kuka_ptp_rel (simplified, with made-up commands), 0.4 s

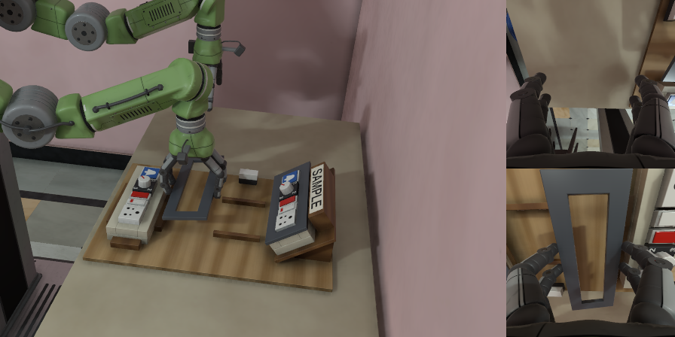R joints -15 -18 73 56 127 137 -37, 484 -91 77, 5 0 -100, -100 0 -5, 90, tips 18 -53 147, 18 53 147, -18 54 147, -18 -52 146. L joints 3 -30 95 51 112 157 -161, 455 220 149, 0 0 -100, 0 -100 0, 126, tips 18 74 147, 18 -74 147, -18 -74 147, -18 74 147. Torso joints 678. Base. Camera 677 -1063 805, -6 82 -56, 99 11 6

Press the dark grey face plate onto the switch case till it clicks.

R: PTP_REL {A1 1.31, A2 -20.22, A3 14.90, A4 5.12, A5 -11.20, A6 16.07, A7 -13.66}
R: GRIP(75.8)
L: PTP_REL {A1 0.01, A2 0.42, A3 -0.03, A4 -0.44, A5 -0.04, A6 0.05, A7 -0.06}
SET_torso({t1 -0.8})
